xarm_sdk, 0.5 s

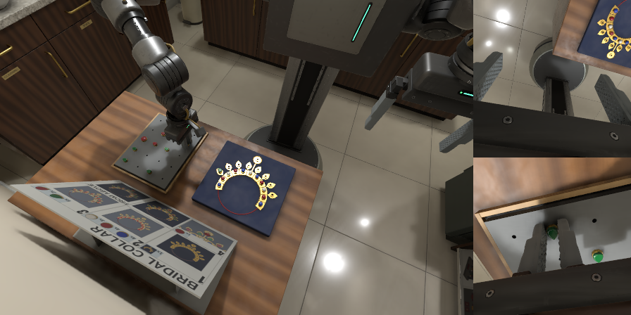R 466 -312 31, 0 0 -100, 100 -7 0, 15. L 500 180 382, 0 0 -100, 0 -100 0, 110. Base. Camera 826 -6 679, -49 -17 -85, -37 93 3
right.set_servo_cartesian([466.5, -312.3, 31.2, -179.7, -0.1, 85.9])
right.set_gripper_position(116)
left.set_servo_cartesian([500.2, 180.3, 382.4, -180.0, 0.1, 0.0])
left.set_gripper_position(850)
base.move(0.0, 0.0, 0.0)

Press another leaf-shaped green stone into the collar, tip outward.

right.set_servo_cartesian([466.8, -311.6, 43.4, -179.7, -0.2, 85.4])
right.set_gripper_position(0)
left.set_servo_cartesian([500.0, 180.2, 382.4, -180.0, 0.1, 0.0])
